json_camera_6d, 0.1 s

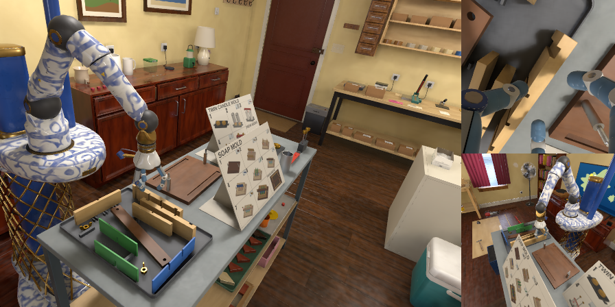R -304 116 1015, -13 87 47, 51 -35 78, 55, tips 0 -21 147, 37 21 146, -37 21 146. Base. Camera 1549, 13 -87 -47
{"arm": {"position": [-0.304, 0.116, 1.015], "rotation": [-0.848, -0.346, 0.402, 0.514, -0.347, 0.785], "gripper": 0.055, "thumb": [0.000, -0.021, 0.147], "index": [0.037, 0.021, 0.146], "middle": [-0.037, 0.021, 0.146]}, "base": [0.000, 0.000, 0.000]}

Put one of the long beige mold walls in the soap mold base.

{"arm": {"position": [-0.305, 0.119, 1.016], "rotation": [-0.848, -0.346, 0.402, 0.514, -0.347, 0.785], "gripper": 0.056, "thumb": [0.000, -0.022, 0.147], "index": [0.038, 0.021, 0.146], "middle": [-0.036, 0.021, 0.146]}, "base": [0.000, 0.000, 0.000]}
